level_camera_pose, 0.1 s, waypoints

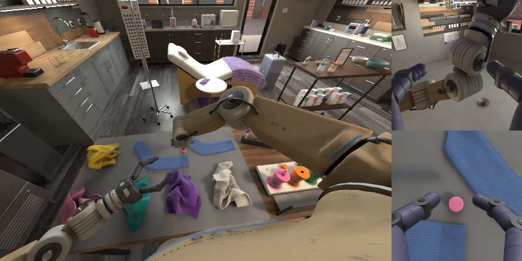R -70 587 464, -8 82 56, 99 0 14, 37, tips 0 -27 146, 0 26 146. L -122 429 231, 73 0 68, -68 0 73, 70, tips 0 43 146, 0 -43 146. Base. Head -22 46. Camera 1508, 0 72 70, 100 0 0
R483647366492582556599500514037t500500500i500500500 L470607308573500568432500573070t500500500i500500500 B500500500 E500500

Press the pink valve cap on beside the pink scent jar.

R483647366492582556599501514036 L470607308573499568432500573070i500499500 E502500
